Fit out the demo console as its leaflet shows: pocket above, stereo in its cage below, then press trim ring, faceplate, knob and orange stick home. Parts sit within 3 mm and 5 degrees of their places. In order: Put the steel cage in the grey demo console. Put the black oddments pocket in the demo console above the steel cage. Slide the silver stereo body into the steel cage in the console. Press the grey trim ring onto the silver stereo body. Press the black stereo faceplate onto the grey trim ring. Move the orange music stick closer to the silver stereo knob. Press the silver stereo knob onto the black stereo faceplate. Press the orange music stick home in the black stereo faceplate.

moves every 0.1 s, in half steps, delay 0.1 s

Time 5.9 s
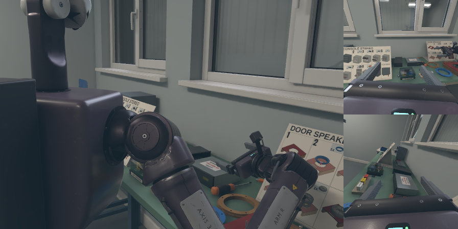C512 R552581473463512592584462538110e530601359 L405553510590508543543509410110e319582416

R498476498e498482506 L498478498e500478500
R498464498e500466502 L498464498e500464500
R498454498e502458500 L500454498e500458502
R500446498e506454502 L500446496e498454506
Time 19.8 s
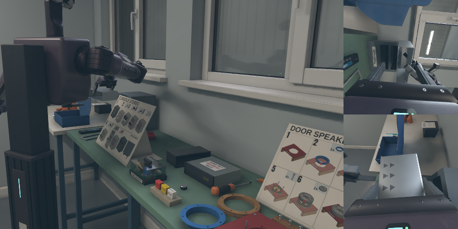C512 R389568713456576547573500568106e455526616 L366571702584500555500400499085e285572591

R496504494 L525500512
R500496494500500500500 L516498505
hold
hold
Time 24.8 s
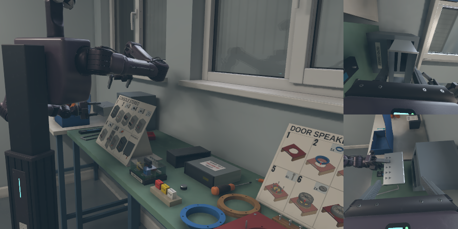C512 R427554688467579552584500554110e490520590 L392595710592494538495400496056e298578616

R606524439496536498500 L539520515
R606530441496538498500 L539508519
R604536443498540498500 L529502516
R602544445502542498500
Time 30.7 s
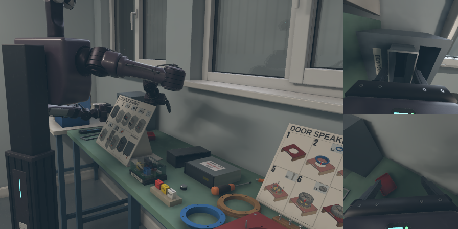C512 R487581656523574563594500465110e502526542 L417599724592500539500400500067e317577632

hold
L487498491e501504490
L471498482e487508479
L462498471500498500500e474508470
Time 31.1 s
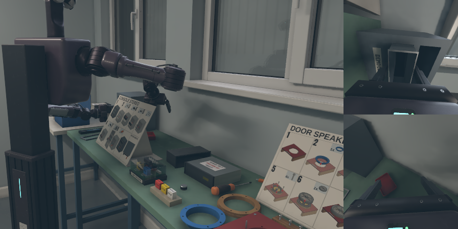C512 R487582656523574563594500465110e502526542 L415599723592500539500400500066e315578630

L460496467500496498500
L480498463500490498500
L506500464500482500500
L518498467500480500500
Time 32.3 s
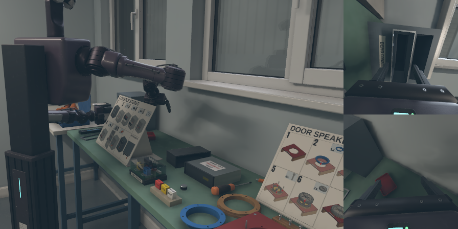C512 R487581656523574563594500465110e502526543 L413599711585500553499400501066e314584610

hold
hold
hold
L504498502
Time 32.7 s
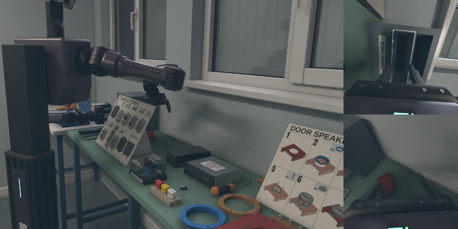C512 R487581656523574563594500465110e502526543 L413599711585500553499400501046e314584610

L512498507
L523500514
L531500518
L535498522
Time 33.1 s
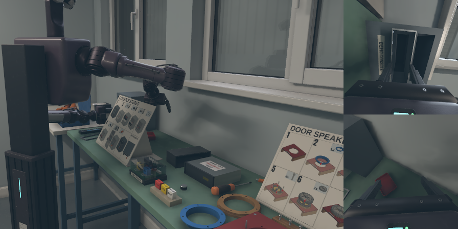C512 R487581656523574563594500465110e502526543 L417599713585499553499400501046e318584614

L535498522
L527498516
L517498509
L512498507
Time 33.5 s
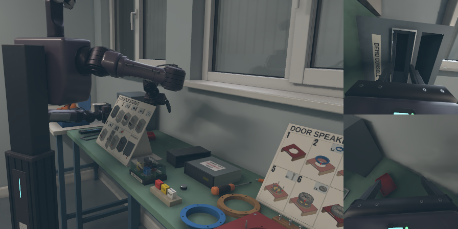C512 R487582656523574563594500465110e502526542 L424599718585500553499400501046e323583619

L510498507
L506498504
hold
hold
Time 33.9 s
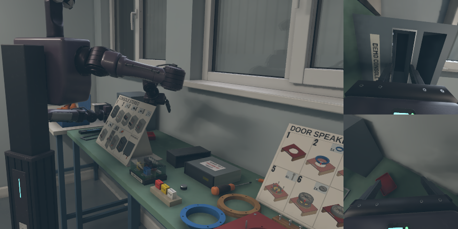C512 R486581655524574563594500465110e502526543 L425599719585500553499400501046e324583620

R500478500 L483498491
R500454500 L461498477502500502500
R498430498 L434494468503494508500
R494418498 L414488466507488516503e442504440
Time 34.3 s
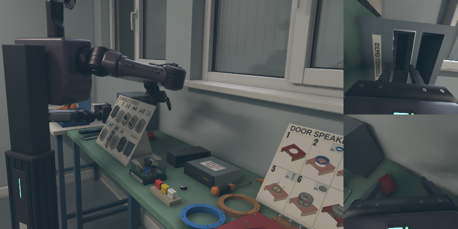C512 R487575656523574563594500465110e503524544 L420599716584501554501400500046e317584614

R494430496 L398484471510480533500e434496435
R498450498 L387480480513472547506e428488437
R500474500 L383476486512470555500e431480447
L384478490510472557510e439478458
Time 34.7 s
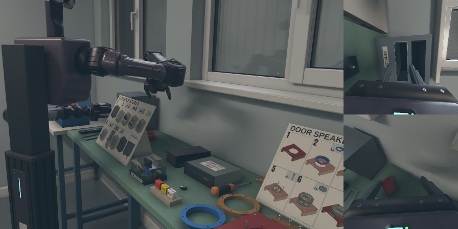C512 R487561655524574563594500465110e503521546 L397595710571518568530405495047e301581600

L386480492508474559500e444476472
L386484494504476558504e449474483
L382486496500478560500e452472495
L380488496496480562505e454470505
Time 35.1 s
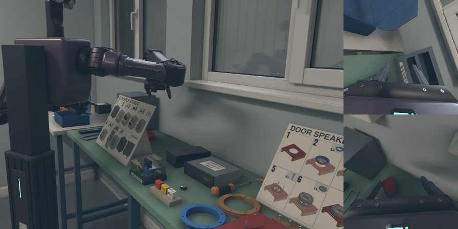C512 R487561656523574563594500465110e503521547 L372591709544541580569427500060e289575595

L376494494490484561500e453468511
L370500491486486559500e453466507
L367506485484490553500e467472488
L369512477483494545500e484484465
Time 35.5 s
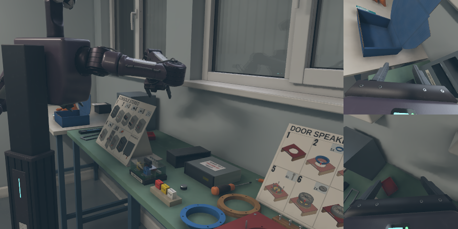C512 R487562656523574563594500465110e503521547 L345590707512559580593465512065e279568594

L374520466484498537500
L377526458484500529500
L383528450485502519500
L389530447487504513500e511484429
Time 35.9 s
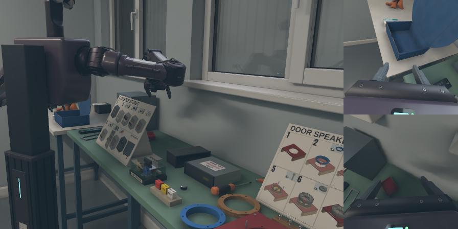C512 R487561656523574563594500465110e503521547 L318595700495569572598491515065e279565579

L397528445489504511500e503472432
L409526446491504507500e498466440
L431520457494502504500
L454514471496502502500
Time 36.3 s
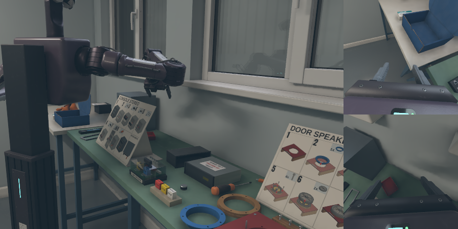C512 R487562656523574563594500465110e503521547 L296601688493574567599499512065e279558566

L475506484
hold
hold
hold
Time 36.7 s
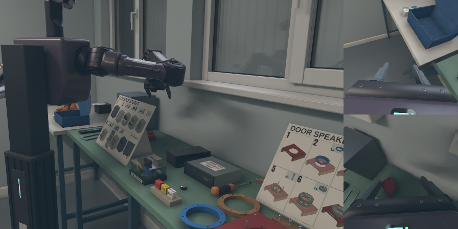C512 R487562656523574563594500465110e503521547 L292602686493575566599499511065e279556564

hold
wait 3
B499499497
B495494488
R500498496 B489489476
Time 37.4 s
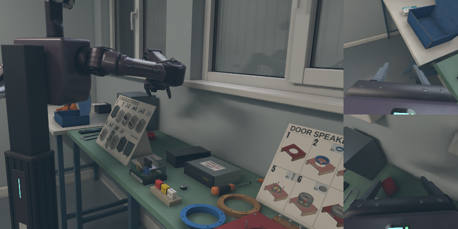C512 R487562655524574563594500465110e504521544 L293602686493575566599499511065e280556564

B483483463
B479478452
B474474443
B471471436
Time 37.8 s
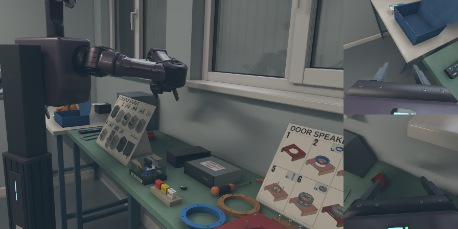C512 R502561628532574559588500453110e504521512 L313602683502575567600499498065e285556564

B468469430
B466468427
B466468426
B467468426
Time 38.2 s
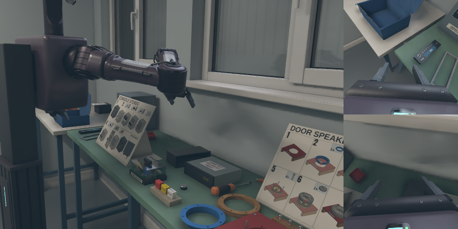C512 R520562579544574551576500435110e496521464 L347602674516575565597499477065e294556563

B469470430
B471472436
B475475445
B479479454
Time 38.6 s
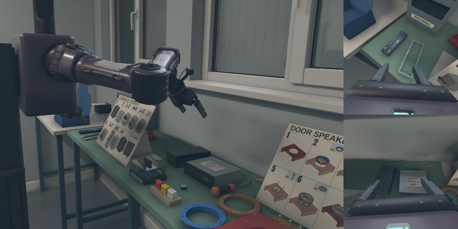C512 R526562529553574541561500421110e480521424 L377602657529574560590499457065e302557561

B484484465
B490490477
B496496489
hold
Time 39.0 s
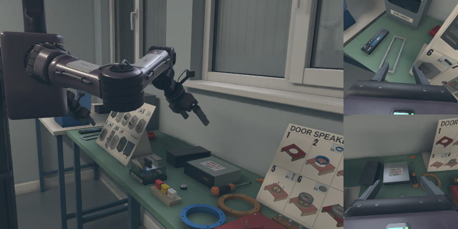C512 R525561506557574536553500416110e472521410 L389601648535574557586499449065e305557560

hold
hold
hold
hold
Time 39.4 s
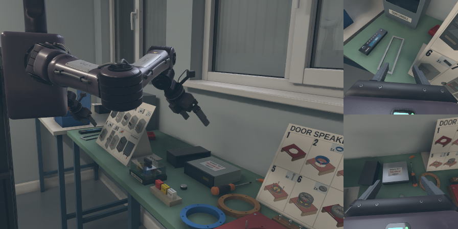C512 R525562507557574535553500415110e472521410 L389602649535575557586499449065e304556560

hold
hold
hold
hold
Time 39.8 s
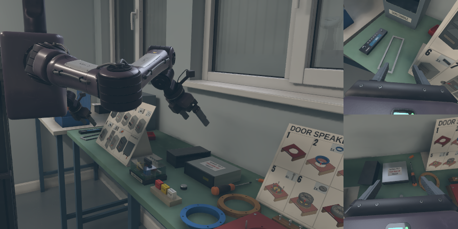C512 R525561506557574536553500415110e472521410 L389602649535575557586499449065e304557560

R497516514
R496536530500502502500
R499558548
R498572564498502502500
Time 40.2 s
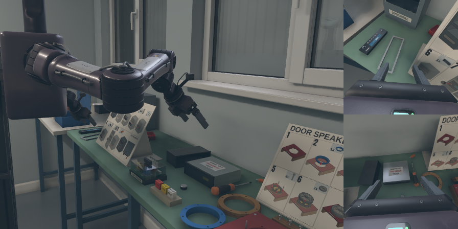C512 R525567511557575535553500415110e475525415 L389602649535575557586499449065e304557560

R497578576496504502500
R496578584498504504500
R496574590498504504500
R496566594498506502500
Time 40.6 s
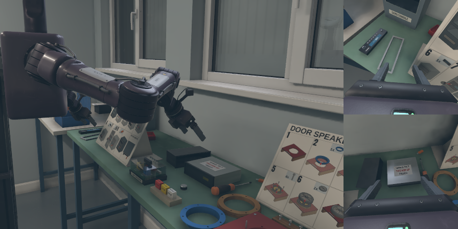C512 R525585529555577532550500414110e481535434 L389602649535575557586499449065e304556560

R495558598498506504500
R495550602498504504500
R495536610498504504500
R497524612498506504500
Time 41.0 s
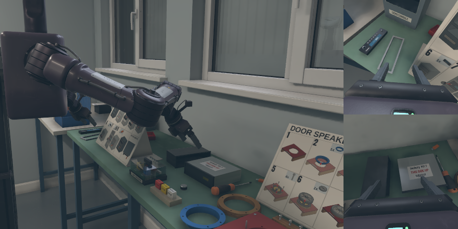C512 R525598551554580528547499412110e482541458 L389602649535575557586499449065e304556560

R497508610498506504500
R497498602498506502500
R501510572500504502500
R507526539
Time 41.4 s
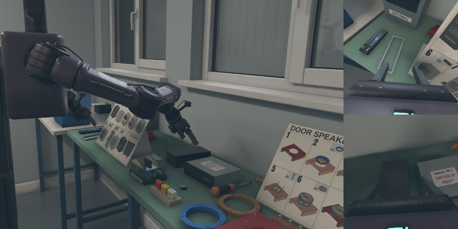C512 R524600575553582523543498410110e478539483 L389602649535575557586499449065e304556560

R511536513
R510536503
R506522500500500500500
hold
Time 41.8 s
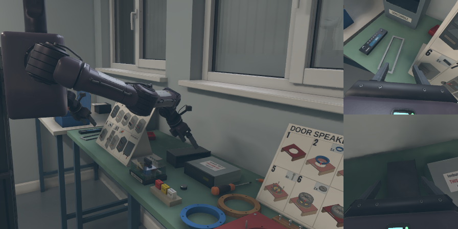C512 R527608578552582523543498410110e476540487 L389602649535575557586499449065e304556560

hold
hold
hold
hold
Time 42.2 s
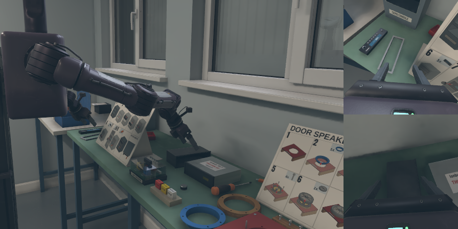C512 R527608579552582523543498410110e476540487 L389602649535575557586499449065e304556560

R500500496
hold
hold
hold
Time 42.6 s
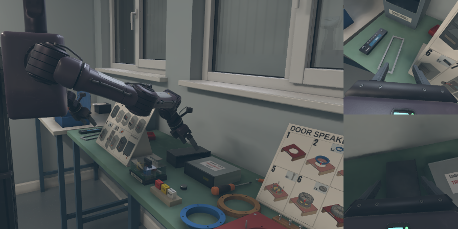C512 R527609579552582523543498410110e476540487 L389602649535575557586499449065e304556560

R499508492
R501518488
R501522490
R500522494
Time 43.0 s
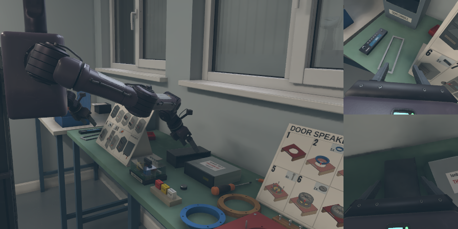C512 R527612577552582523543498410110e476541486 L389602649535575557586499449065e304556560

R498522498
R498522498
R498522498
R498520498
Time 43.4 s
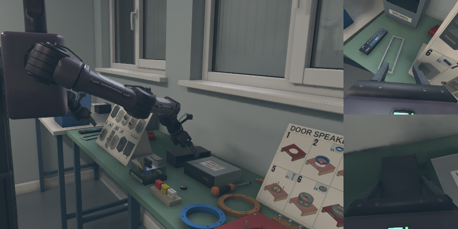C512 R527618578552582523543498410110e474543487 L389602649535575557586499449065e304556560

R500512496
hold
hold
R498496498500498500460
R498496498500498500460
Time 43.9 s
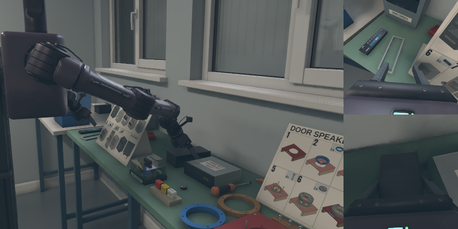C512 R527619577552582523543498410110e474543487 L389602649535575557586499449065e304556560

R498498498502500500460
hold
R498498496500500500460
R500498496500500500490
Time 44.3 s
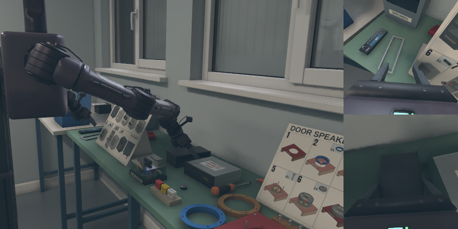C512 R527619577552582524543498410103e474543487 L389602649535575557586499449065e304556560

R500498498500500500490
R500498498500500500490
R498498498
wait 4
R498474496 L511498481497496488505e516522473
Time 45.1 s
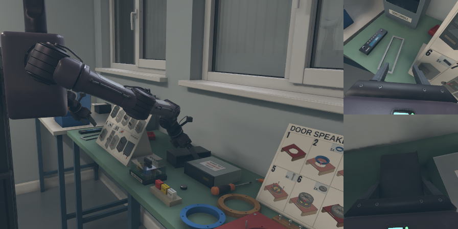C512 R527619577552582524543498410103e474543487 L389602649535575557586499449065e304556560

R498446496502502500500 L526498464492492471500e534538440
R504420494514510503500 L542494445485488457500e535534422
R507404488526520506500 L553490431480484445508
R511388487539530511500 L557488428476484438500
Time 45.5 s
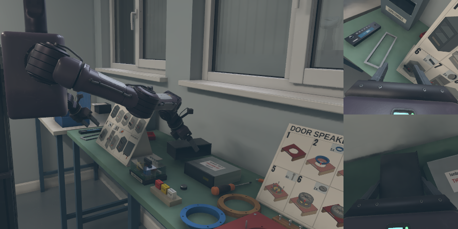C512 R528604577553580528536508407103e478541480 L397601638552567553585467459073e311563543

R511378487551538515500 L557486428472486438500
R509374489557540520500 L553484433466490438500
R503374492559540524500 L548480437462492439505
R494376496560538528500 L544478441460494441500
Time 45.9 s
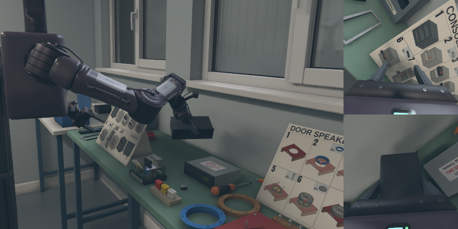C512 R530576574552573544504550413103e480543469 L410598623575549544562424480078e317563529

R486380499560538530500 L542474445458498443503
R478386501558536534500 L540470449454502445500e521510487
R466392506558534538500 L535466450451506447503
R451398511557532540500 L531462456451508451500
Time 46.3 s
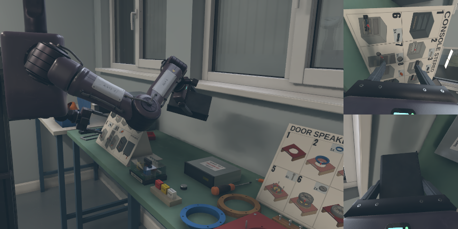C512 R525551575549562561467578447103e478548468 L419591612592527530524404512084e322564524

R437406516555528544500 L527460460449512453500
R418418521553526546500 L524456464447516454500
R400432523549524547500 L520452467447520456500
R386450526543520545500 L516450473447524458500
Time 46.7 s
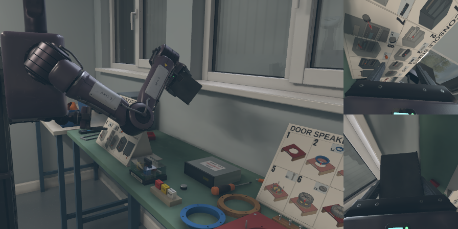C512 R508533579544550574433574490103e470555477 L425582604599501513495413549084e324567528

R378466528537516541500 L514448477446526462500e518530533
R374482528532512534500 L511444479446530466500e522532538
R374496524524508530500 L507440482446534468500e519530543
R374506520520506527500 L505436486448538468500e521528549
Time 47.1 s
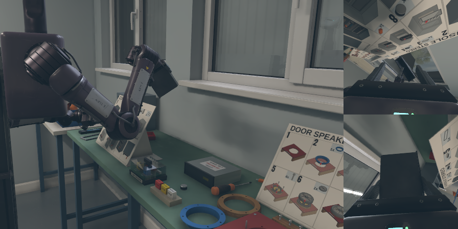C512 R482529585540543581416552514103e457564486 L427570600597477495490444582084e328573535

R377514518516506523500 L501434490450542471500e520526553
R385520516513504517500 L498434494453544477500e506516561
R397522513509502515500 L500436494459542481500e506514555
R421518507507502511500 L517446491471528486500e522518534
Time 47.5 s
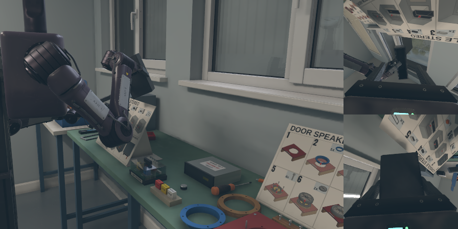C512 R457533589537540584410537522103e456567483 L427556599586455478512477597084e330577547

R448512503504500506500 L531456488484516493500e533518512
R474506500 L539464485
L537472486
L521486491
